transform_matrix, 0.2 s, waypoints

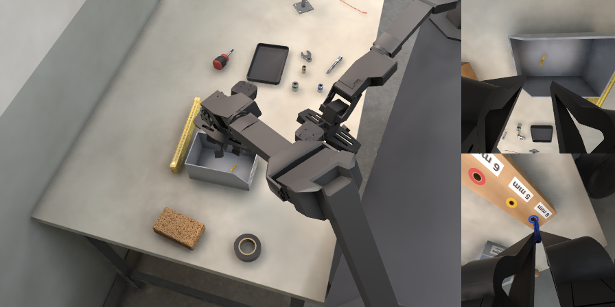R 303 120 77, 14 36 -92, -93 36 -1, 7. L 490 174 104, -1 -16 -99, 99 -12 1, 34. Camera 188 636 938, 30 -45 -84, -90 -43 -10
right matrix: -0.327 -0.934 0.143 0.303 -0.861 0.357 0.362 0.120 -0.389 -0.005 -0.921 0.077; gripper: 0.007
left matrix: 0.123 0.992 -0.008 0.490 0.979 -0.123 -0.162 0.174 -0.162 0.012 -0.987 0.104; gripper: 0.034

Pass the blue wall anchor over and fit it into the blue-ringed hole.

right matrix: -0.330 -0.932 0.149 0.308 -0.862 0.362 0.354 0.118 -0.384 -0.012 -0.923 0.073; gripper: 0.002
left matrix: 0.121 0.993 -0.005 0.491 0.978 -0.121 -0.169 0.173 -0.168 0.016 -0.986 0.105
